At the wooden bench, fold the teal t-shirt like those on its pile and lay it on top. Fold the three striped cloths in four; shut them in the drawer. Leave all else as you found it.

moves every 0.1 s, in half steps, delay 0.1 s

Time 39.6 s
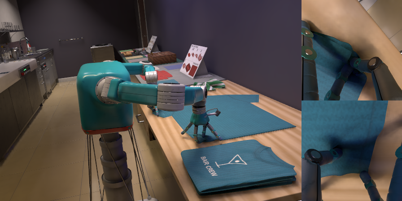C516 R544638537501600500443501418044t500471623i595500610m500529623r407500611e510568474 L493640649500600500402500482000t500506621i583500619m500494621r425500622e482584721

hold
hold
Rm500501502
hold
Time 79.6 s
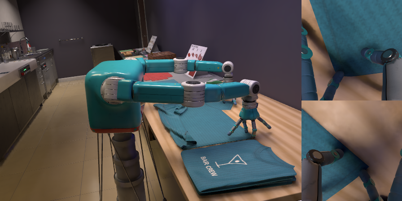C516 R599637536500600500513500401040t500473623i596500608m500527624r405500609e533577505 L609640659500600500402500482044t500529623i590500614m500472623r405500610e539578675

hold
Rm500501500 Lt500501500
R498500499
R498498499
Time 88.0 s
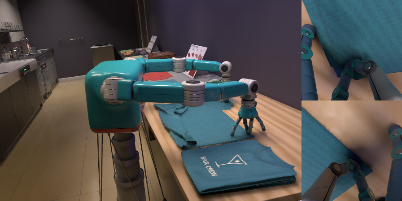C516 R598637539500600500513500401000t500499623i575500622m500505626r425500622e533577506 L606639658500600500402500482000t500504624i575500622m500498626r416500618e538577681

R500490500t500500497i517500490m500493492r488500494 L500490500t500498496i516500490m500509491r490500493
R498486499t500495500m500500496r484500491 L499486502t500502499i515500491m500497496
Rt500488500i511500492m500509497r488500492 Lt500510500i511500492m500486499r491500493
Rt500484500i506500495m500517499 Lt500516500i507500495m500480499r495500496
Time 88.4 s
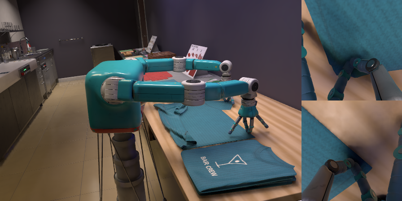C516 R598635539500600500513500401000t500495623i591500613m500506624r411500615e533576506 L606638658500600500402500482000t500506623i589500614m500495624r410500614e538576682

Rt500477501m500524500 Lt500523500i506500496m500475499
Rt500475500i505500495m500526500r497500497 Lt500525500m500475499r497500497
Rt500481500i503500497m500519500r497500497 Lr497500497
Ri503500497r497500497 Lr497500497
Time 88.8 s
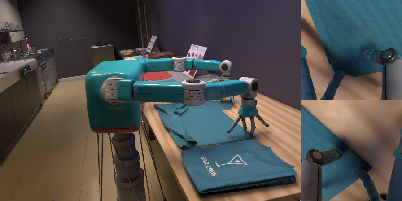C516 R598635539500600500513500401047t500469623i593500611m500530623r407500611e533576506 L606638658500600500402500482049t500532623i596500609m500470623r408500612e538576682

Ri502500498r498500498 Lr495500496
Rt500499500i502500498 Li502500498
hold
Ri502500498r498500498
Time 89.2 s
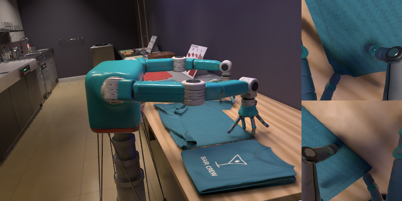C516 R598635539500600500513500401062t500462623i592500612m500537623r408500612e533576506 L606638658500600500402500482062t500538623i595500610m500463623r406500610e538576682

Ri502500498r498500498
Rr498500498
Rr498500498
hold
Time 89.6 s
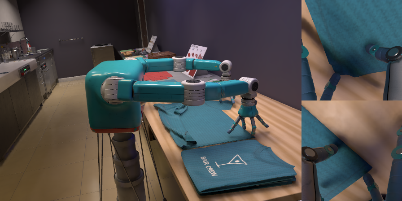C516 R598635539500600500513500401062t500462623i590500614m500537623r409500613e533576506 L606638658500600500402500482062t500538623i595500610m500463623r404500609e538576682

hold
Rr496500497
hold
hold
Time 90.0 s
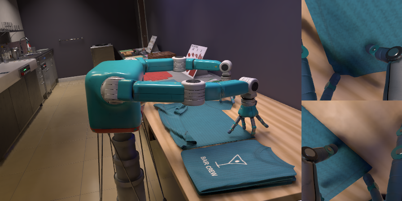C516 R598635539500600500513500401062t500462623i590500614m500537623r410500614e533576506 L606638658500600500402500482062t500538623i595500610m500463623r404500609e538576682

Rr497500497 L497496501
Rr497500497
Rr497500497
hold
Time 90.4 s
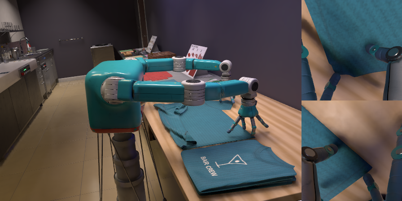C516 R598635539500600500513500401062t500462623i590500614m500537623r407500612e533576506 L606638658500600500402500482062t500538623i595500610m500463623r404500609e538576682

L498500499
R497502501 L494504499
R496506503 L492506498
R497508505 L494506499
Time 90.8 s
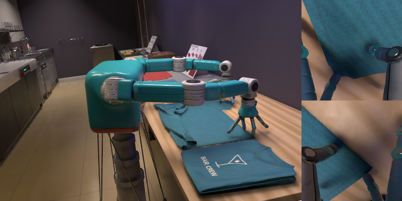C516 R598636539500600500513500401062t500462623i590500614m500537623r407500611e533576506 L606639658500600500402500482062t500538623i595500610m500463623r404500609e537576682

R498506504 L494508499
R497506501 L494508499
R497504501 L494506499
R497504501
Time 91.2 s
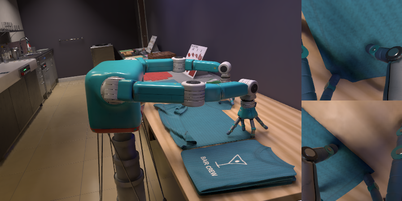C516 R598638540500600500513500401062t500462623i590500614m500538623r407500611e533577507 L605640658501600500402501482063t500537623i595500610m500462623r404500609e537577683

hold
hold
R499502502t500503500i506500495m500496500 L496504500t500498500i501500499m500504500
R498502504t500510498i504500496m500487498r498500499 Lt500491498i499500500m500513497r501500501
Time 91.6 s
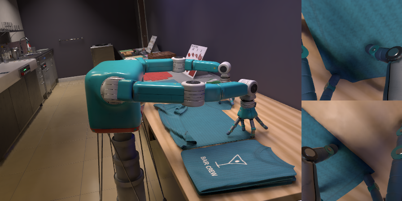C516 R598638540500600499513499401062t500462623i590500614m500538623r407500611e533577507 L605640658501600500402501482063t500537623i595500610m500461623r404500609e537577684

Rt500518495i501500499m500475493r501500501 L494504499t500483495i498500502m500525493r503500503
R498502504t500524490i497500502m500466485r504500503 Lt500475490i496500503m500534485r506500505
Rt500517494i496500503m500477491r506500504 L496502500t500480493i495500504m500526490r507500505
Rt500508498i499500501m500491497r505500504 L496498500t500490497m500512496r505500504
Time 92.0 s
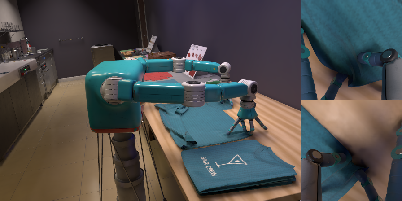C516 R598638541500600500513500401015t500483617i588500615m500511614r409500613e533577507 L604641658500600500402500482015t500516616i591500613m500488614r408500612e537578684

R497496501t500497503i503500498m500505504r500500501 Lt500502503i499500501m500497504r501500500
R496496503t500489506m500515509r495500496 L496496500t500512506i504500496m500485509r495500496
R498498504t500485506i507500494m500521509r495500496 Lt500517507i504500497m500477510r493500494
Rt500493504i505500496m500515507 L496496500t500508504i504500497m500485507
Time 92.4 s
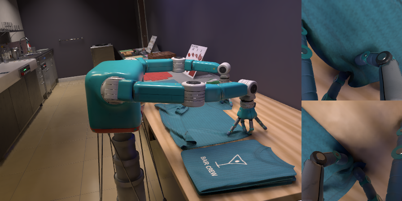C516 R598638541500600500513500401022t500480620i589500614m500515618r410500614e533577507 L603641658500600500402500482018t500518619i590500614m500486618r409500613e537578685

R498498504t500470504i506500495m500492498r495500496 L496498500t500520505i506500494m500498502
R498500504t500486502i502500498m500473486r499500499 L496502500t500523504i503500497m500519492r502500501
R498502504t500503498i498500502m500462473r503500502 Lt500508501i499500500m500533479r505500504
R498504504t500517494i494500504m500470477r506500504 L496506500t500491496i497500503m500536473r505500504
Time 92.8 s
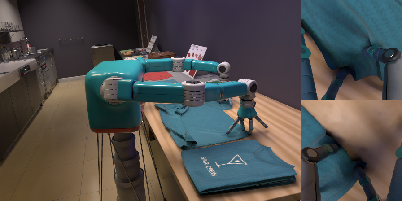C516 R598638542500600500513500401031t500462624i593500611m500507615r407500611e534577507 L603640657500600500402500482034t500535624i592500612m500487618r406500610e536577686

Rt500523490i495500504m500479490r505500504 L496506500t500478490i496500503m500530480r505500504
Rt500510495i495500504m500494508r506500504 Lt500493500i507500494m500468517r495500496
Rt500497501i494500504m500503516r506500504 Lt500501504
Rt500493503m500505517r506500504 Lt500507506i506500495m500454521
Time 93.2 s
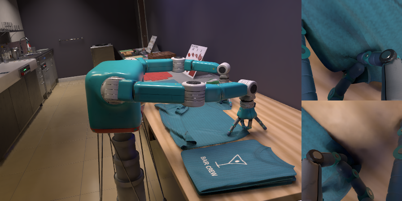C516 R598639542500600500513500401000t500480618i588500616m500481603r413500616e534577508 L603641657500600500402500482004t500521620i591500613m500504611r408500612e536578686

Rt500495502i497500502m500508515r506500503 Lt500506503i504500497m500478506
Rt500502500i498500501m500501505r504500502 Lt500507502
Rt500512496i499500500m500483486r501500500 Lm500494502
Rt500521490m500471469r502500501 L500498500t500506500m500494502
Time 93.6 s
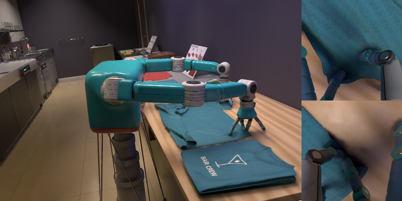C516 R598638542500600500513500401000t500475620i583500619m500487618r420500620e534577508 L603640657500600500402500482034t500523622i596500609m500476622r404500608e536577686

Ri498500501m500474471r503500501
Ri496500502m500477473r504500502 Lt500504500m500494502
Ri495500503m500478475
Rt500521489r503500501 Lt500499501
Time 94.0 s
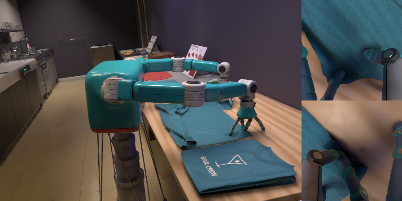C516 R598638542500600500513500401000t500477621i580500620m500482615r422500621e534577508 L603640657500600500402500482042t500528622i595500610m500474623r404500608e536577686

Rt500507502i517500488m500522511r484500490
Rt500501502i517500489m500538509r481500488
Rt500496502i515500489m500540507r483500488 Lt500499500
Rt500492501i507500494r492500493
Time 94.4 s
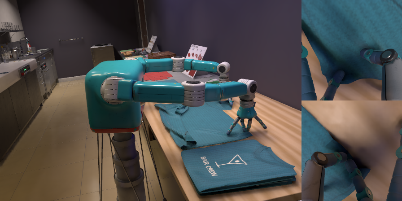C516 R598638542500600500513500401006t500481622i592500612m500500622r408500612e534577508 L603640657500600500402500482041t500527623i595500610m500473623r404500608e536577686

R499498497500500500500t500501502i503500497m500516501r497500497 L499498502t500503500m500492501
R499492497504500500500t500494502m500519500 L501492503498500504500
R498488495506500501500t500494501m500516499 L503488504499500506500t500505500m500491501
R498486495506500501500t500491500m500512500 L503486504500500504500t500502500
